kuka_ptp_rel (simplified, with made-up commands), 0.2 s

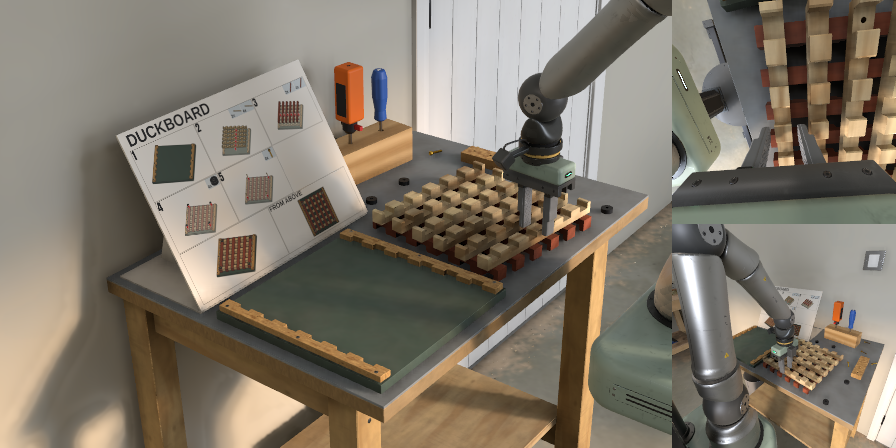R joints -22 -2 -18 141 -1 41 -79, 327 17 50, 0 0 -100, 99 -11 0, 36. Torso joints 412. Base. Camera -463 1446 897, 58 -67 -46, -77 -64 -4

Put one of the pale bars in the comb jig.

PTP_REL {A1 0.08, A2 1.17, A3 -0.03, A4 0.59, A5 0.56, A6 -1.71, A7 -0.53}
